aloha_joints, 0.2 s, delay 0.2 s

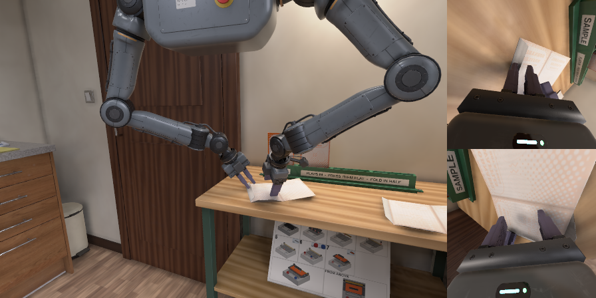R joints -16 44 -66 111 28 -38 -65, 209 -133 833, 48 23 -85, -76 -37 -53, 65. L joints -4 25 -63 98 -4 -39 -79, 239 -45 826, 28 -50 -82, 41 -71 57, 18. Torso joints 603. Base. Camera -692 -223 1164, 94 28 -21, 28 -96 -3
[-0.073, 0.432, -1.103, 1.712, -0.067, -0.685, -1.382, 0.19, -0.276, 0.765, -1.150, 1.930, 0.486, -0.664, -1.135, 0.69, 0.603, 0.000, 0.000, 0.000]

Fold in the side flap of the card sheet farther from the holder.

[-0.092, 0.414, -1.144, 1.664, 0.004, -0.644, -1.420, 0.19, -0.332, 0.798, -1.197, 2.016, 0.590, -0.633, -1.246, 0.71, 0.603, 0.000, 0.000, 0.000]
